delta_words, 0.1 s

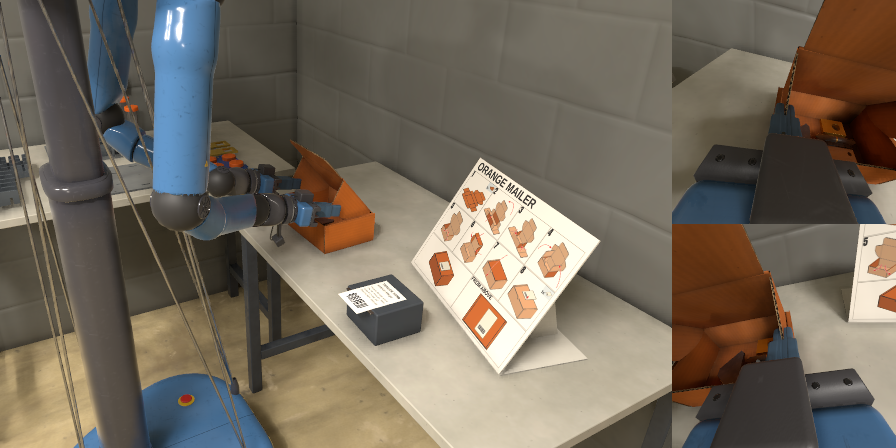R 11 613 1317, 82 22 52, 53 1 -85, 2. L -95 614 1483, 81 22 54, 56 -1 -83, 2. Base. Camera 725, 1 44 90, 100 -3 0

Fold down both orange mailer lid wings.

R left 2 down 8 near 2 tipaway 1 ccw 1 tipright 2 close 1 L left 2 down 8 tipaway 2 cw 1 tipright 2 close 2 B500500500
